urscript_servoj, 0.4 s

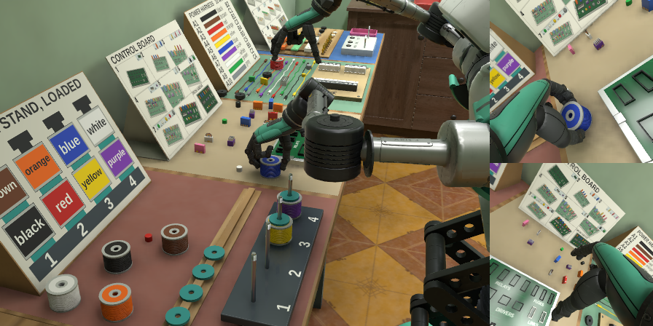R joints 119 71 -80 108 -100 82 -143, 553 -302 1027, -1 0 -100, 100 -1 -1, 96, tips 15 -12 123, 23 106 124, 6 106 125, -10 40 67, -21 39 60. L joints 103 16 -95 96 51 -81 86, 558 -57 830, 1 1 -100, -100 -1 -1, 46, tips 15 -13 124, 24 -74 126, 6 -74 125, -10 -41 65, -21 -39 59. Torso joints 157. Base. Camera 279 1048 1436, 26 -84 -47, -96 -30 0
servoj([2.0709, 1.2411, -1.4023, 1.8822, -1.7499, 1.4250, -2.4907]) # right
rq_move(0) # right
set_thumb([0.015, -0.012, 0.123]) # right
set_index([0.023, 0.106, 0.124]) # right
set_middle([0.006, 0.106, 0.125]) # right
set_ring([-0.010, 0.040, 0.067]) # right
set_little([-0.021, 0.039, 0.060]) # right
servoj([1.7976, 0.2730, -1.6647, 1.6739, 0.8900, -1.4081, 1.4961]) # left
rq_move(133) # left
set_thumb([0.015, -0.013, 0.124]) # left
set_index([0.024, -0.074, 0.126]) # left
set_middle([0.006, -0.074, 0.125]) # left
set_ring([-0.010, -0.041, 0.065]) # left
set_little([-0.021, -0.039, 0.059]) # left
set_torso([0.157])
set_base([0.000, 0.000, 0.0000])

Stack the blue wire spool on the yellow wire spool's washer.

servoj([2.0713, 1.2421, -1.4019, 1.8838, -1.7498, 1.4253, -2.4901]) # right
set_ring([-0.010, 0.040, 0.066]) # right
servoj([1.8281, 0.2827, -1.6251, 1.6873, 0.9273, -1.4442, 1.4698]) # left
rq_move(177) # left
set_thumb([0.016, -0.029, 0.122]) # left
set_index([0.023, -0.065, 0.123]) # left
set_middle([0.006, -0.066, 0.123]) # left
set_ring([-0.010, -0.041, 0.061]) # left
set_little([-0.020, -0.040, 0.055]) # left
